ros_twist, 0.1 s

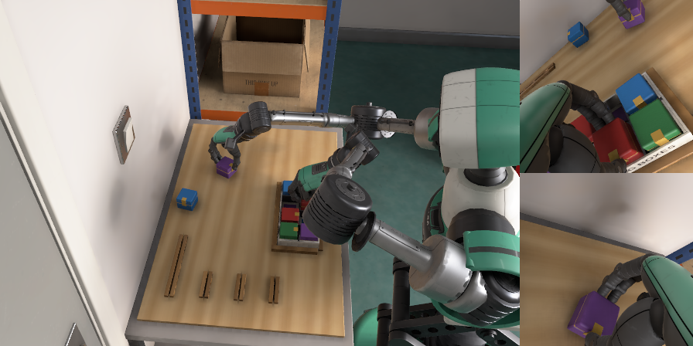R 671 -216 50, 0 0 -100, 93 -35 0, 42, tips 15 17 125, 24 74 126, 7 75 125, -10 40 66, -21 40 59. L 417 -123 65, 1 -1 -100, -99 -15 -1, 39, tips 15 -19 124, 23 -73 125, 6 -73 126, -10 -42 56, -22 -42 51. Base. Camera 345 778 1016, 16 -70 -70, -97 -23 1

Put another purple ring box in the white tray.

right_twist: {linear: {x: 0.000, y: 0.000, z: 0.000}, angular: {x: 0.00, y: 0.00, z: 0.00}}
right_gripper: {position: 0.027}
right_thumb: {thumb_x: 0.000, thumb_y: 0.000, thumb_z: 0.000}
right_index: {index_x: 0.000, index_y: 0.031, index_z: 0.001}
right_middle: {middle_x: -0.010, middle_y: 0.041, middle_z: 0.001}
right_ring: {ring_x: 0.000, ring_y: 0.000, ring_z: 0.000}
right_little: {little_x: 0.000, little_y: 0.000, little_z: 0.000}
left_twist: {linear: {x: -0.003, y: -0.002, z: -0.018}, angular: {x: 0.00, y: 0.00, z: 0.00}}
left_gripper: {position: 0.025}
left_thumb: {thumb_x: 0.000, thumb_y: 0.000, thumb_z: 0.000}
left_index: {index_x: 0.000, index_y: 0.000, index_z: 0.000}
left_middle: {middle_x: 0.000, middle_y: 0.000, middle_z: 0.000}
left_ring: {ring_x: 0.000, ring_y: 0.000, ring_z: 0.000}
left_little: {little_x: 0.000, little_y: 0.000, little_z: 0.000}
cmd_vel: {linear: {x: 0.000, y: 0.000}, angular: {z: 0.00}}
